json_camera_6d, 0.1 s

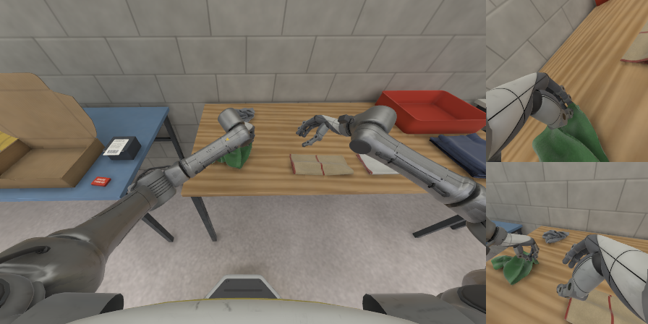R 238 -96 644, -57 51 64, -4 -80 60, 45, tips 14 20 134, 25 81 135, 7 81 135, -11 82 131. L 24 -92 805, 2 62 78, -46 70 -55, 0, tips 18 -48 131, 26 -64 135, 7 -64 135, -11 -58 131. Base. Head 0 49. Camera 623, 0 -66 -75
{"right": {"position": [0.238, -0.096, 0.644], "rotation": [-0.817, -0.319, -0.480, -0.044, -0.796, 0.604], "gripper": 0.045, "thumb": [0.014, 0.020, 0.134], "index": [0.025, 0.081, 0.135], "middle": [0.007, 0.081, 0.135], "ring": [-0.011, 0.082, 0.131]}, "left": {"position": [0.024, -0.092, 0.805], "rotation": [0.888, 0.349, -0.301, -0.460, 0.700, -0.546], "gripper": 0.000, "thumb": [0.018, -0.048, 0.131], "index": [0.026, -0.064, 0.135], "middle": [0.007, -0.064, 0.135], "ring": [-0.011, -0.058, 0.131]}, "base": [0.000, 0.000, 0.000], "head": [0.001, 0.848]}

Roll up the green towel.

{"right": {"position": [0.236, -0.096, 0.643], "rotation": [-0.812, -0.325, -0.486, -0.044, -0.795, 0.605], "gripper": 0.041, "thumb": [0.015, 0.023, 0.134], "index": [0.025, 0.078, 0.135], "middle": [0.007, 0.078, 0.135], "ring": [-0.011, 0.079, 0.131]}, "left": {"position": [0.023, -0.095, 0.799], "rotation": [0.888, 0.339, -0.312, -0.459, 0.704, -0.541], "gripper": 0.000, "thumb": [0.020, -0.071, 0.119], "index": [0.022, -0.044, 0.127], "middle": [0.006, -0.053, 0.130], "ring": [-0.011, -0.058, 0.131]}, "base": [0.000, 0.000, 0.000], "head": [0.000, 0.848]}
